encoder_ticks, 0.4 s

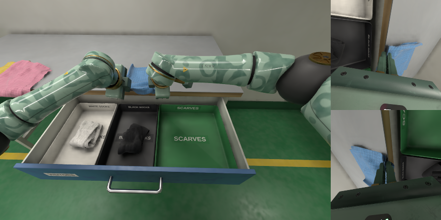R joints 112 9 -99 84 -148 82 145, 689 20 161, 60 7 -80, -79 -6 -60, 5. L joints 84 35 -62 102 71 -97 -10, 688 158 162, 61 -7 -79, 78 -9 62, 2. Torso joints 126. Base. Head 0 48. Camera 252 0 516, 67 0 -74, 0 -100 0
3322,2151,924,2998,366,2987,3700,5,3005,2448,1344,3212,2855,939,1939,2,126,0,0,2048,2048,2595

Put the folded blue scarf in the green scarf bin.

3353,2147,928,2982,413,2991,3673,0,3040,2438,1353,3191,2914,903,1938,0,126,0,0,2048,2048,2595
